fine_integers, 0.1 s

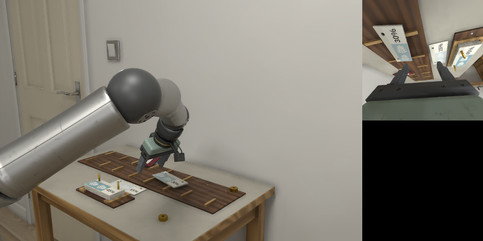R 605 80 74, 8 57 -82, -99 15 0, 75. Base. Camera -134 -690 466, 74 64 -22, 65 -76 -1
60536,7985,7376,-17085,19981,5432,7473,0,0,0

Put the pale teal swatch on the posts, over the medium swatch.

64563,5846,6682,-16693,20369,5131,7473,7,-21,0
